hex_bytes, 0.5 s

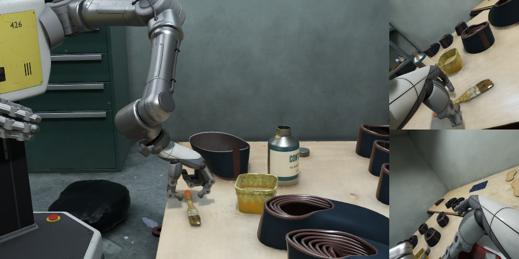R -335 346 1148, 88 35 31, 34 -3 -94, 104, tips 9 -10 133, 25 112 135, 7 113 135, -11 113 131. L -28 617 1327, 4 100 1, -98 4 -18, 19, tips 16 -26 122, 17 -75 123, 6 -47 80, -11 -43 71. Camera 644, -1 32 95, 100 3 0

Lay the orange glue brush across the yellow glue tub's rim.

8008008008008008000008008008008008008008008008008008008008077EB84F800800800D0A800800800800800800800800800800800800
